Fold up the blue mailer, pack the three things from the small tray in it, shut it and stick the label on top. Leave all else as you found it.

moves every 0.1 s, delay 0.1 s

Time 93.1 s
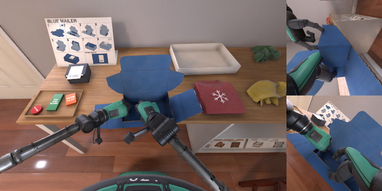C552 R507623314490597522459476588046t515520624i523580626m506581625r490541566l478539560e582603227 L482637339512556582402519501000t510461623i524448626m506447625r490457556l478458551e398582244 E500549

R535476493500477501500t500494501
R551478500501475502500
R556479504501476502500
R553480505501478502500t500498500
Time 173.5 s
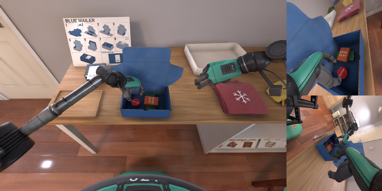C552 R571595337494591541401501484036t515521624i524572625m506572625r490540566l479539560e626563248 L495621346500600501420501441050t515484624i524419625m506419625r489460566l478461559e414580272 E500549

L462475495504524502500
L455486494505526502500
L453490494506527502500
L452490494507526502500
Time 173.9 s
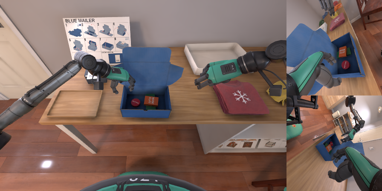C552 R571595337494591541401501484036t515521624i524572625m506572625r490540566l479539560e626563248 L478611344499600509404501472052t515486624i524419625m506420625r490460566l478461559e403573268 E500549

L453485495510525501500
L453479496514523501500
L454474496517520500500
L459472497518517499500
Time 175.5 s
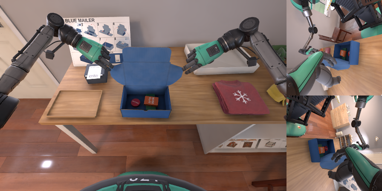C552 R557591361465585539421496439036t515521624i524572625m506572625r490540566l479539560e600566282 L466593367540585535428505569037t515479624i524427625m506427625r490460566l478461559e419561289 E500549

R486512507501496501500 L512518499t501485497i499508499m500508498r500499498l501500498
R488514501 L511517498t500501500i500499500m500500501r500500501l501500501
R489515499 L507510498r500500501
R489515499 L503504499i501495501m500495502
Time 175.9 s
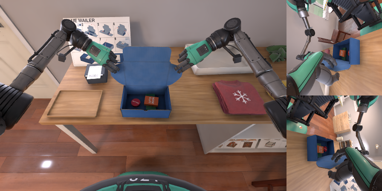C552 R551596364461584538425495434036t515521624i524572625m506572625r490540566l479539560e596567285 L471600367540585535429505570027t515472623i523431625m506431625r490460565l479461559e421564289 E500549

R493509499 Lm500498500
hold
hold
R501500500
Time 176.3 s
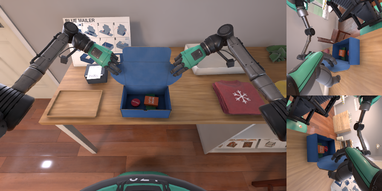C552 R549599364461584538425496434036t515521624i524572625m506572625r490540566l479539560e595568284 L471600367540585535429505570037t515479624i524427625m506427625r490460566l479461560e421564289 E500549

hold
hold
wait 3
R499499500
hold
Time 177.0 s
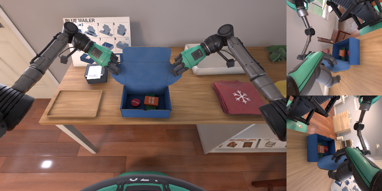C552 R549600364461584538425495434036t515521624i524572625m506572625r490540566l479539560e595568284 L471600367540585535429505570037t515479624i524427625m506427625r490460566l479461560e421564289 E500549

hold
R500500500
hold
Rt500505500i500495500m500496500 Lt500495500i500505500m500505500
hold
Rt500505500i500495500m500496500 Li500505500m500505500
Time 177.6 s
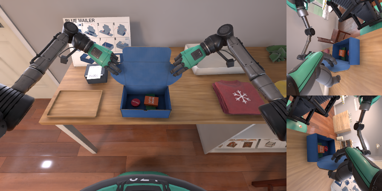C552 R549599364461584538425495434032t515523624i524570625m506570625r490540566l479539560e595568285 L471600367540585535429505570033t515477624i524429625m506429625r490460566l479461560e421564289 E500549

Rt500505500i500495500m500496500 Lt500496500i500505500m500499500
Rt500504500i500495500m500496500 Li500505500
Rt500504500i500495500m500496500 Lt500497500i500505500
Rt500499500i500495500m500501500 Lt500497500i500505500
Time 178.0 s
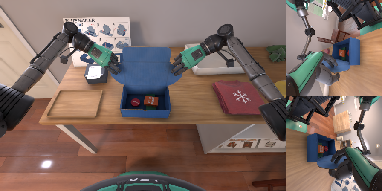C552 R549599364461584538425495434022t515528625i524564625m506566625r490540566l479539560e595568285 L471600367540585535429505570025t515472624i524436625m506430625r490460566l479461560e421564289 E500549

Ri500495500 Lt500497500i500505500
Ri500495500 Lt500497500i500505500
Ri500495500 Lt500497500i500506500
Ri500495500 Lt500497500i500506500
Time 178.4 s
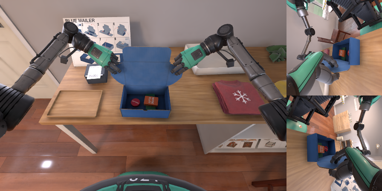C552 R549599364461584538425495434021t515527625i524558626m506567625r490540566l479539560e595568284 L471600367540585535429505570019t515469624i524441626m506429625r490460566l479461560e421564289 E500549

Ri500494500 Lt500497500i500506500
Ri500494500 Lt500496500i499506500
Rt501511498i499496498m500496499r500500499l500500499 Lt500496499i499503499m500503499l500500499
Rt500503500i499498499m500498500r499500500l501500500 Lt501487496i498506497m500507498r500500497l500500498
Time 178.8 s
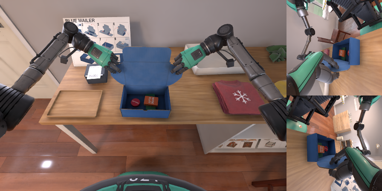C552 R548599364461584538425495434018t515527625i524552626m506567625r490540566l479539560e595568285 L471600367540585535429505570014t515467624i524447627m506429625r490460566l479461560e421564289 E500549

Rt500501500m500496500 Lt502478491i497511494m499511496l500500497
Rt500505499i499494499m500497499r500500499 Lt503478491i497510494m499510497r500500497
Rt501515495i498491497m500494497r500500497l500500498 Lt502479492i496514493m499509497r500500497l501500497
Rt502521492i497489495m500492496l501500497 Lt502482493r500500497
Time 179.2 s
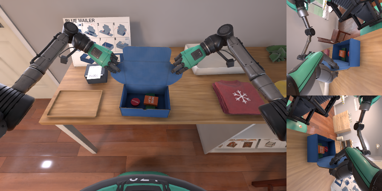C552 R549599364461584538425495434011t515532624i524550625m506564625r490540566l479539559e595568285 L471600367540585535429505570004t515460622i523448625m506436623r490460563l479460557e421564289 E500549

Rt502518493r500500497 Lr500500497l501499498
Rt503516495i497489496m500493498r500500497l501501497 Lt504483493i498516493m500508497r500500497l500500498
Ri497488495 Lt505482493l500500498
Rt503517494m499493498r500500497l500500498 Li499516493m500507498r500499497l500500498
